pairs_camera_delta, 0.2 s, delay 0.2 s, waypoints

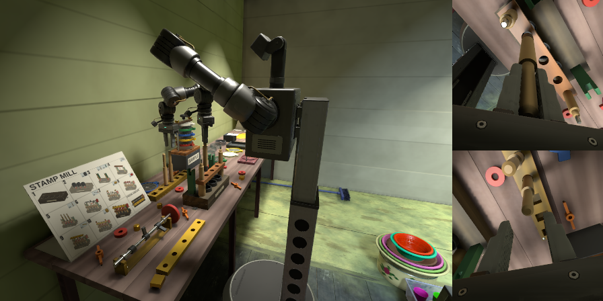R -322 -33 1246, 0 96 29, -87 -15 48, 36. L -103 -51 1059, -1 96 29, -36 -28 89, 15. Base. Camera 591, 1 -96 -29

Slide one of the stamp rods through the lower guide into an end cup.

R: position x=-3 y=+9 z=+0 rotation rx=+0.2 ry=+0.0 rz=+0.3 | L: position x=+3 y=+7 z=+4 rotation rx=-0.1 ry=+0.4 rz=+0.1 grip=-15 | base forward=+0 left=+0 turn_left=+0.0
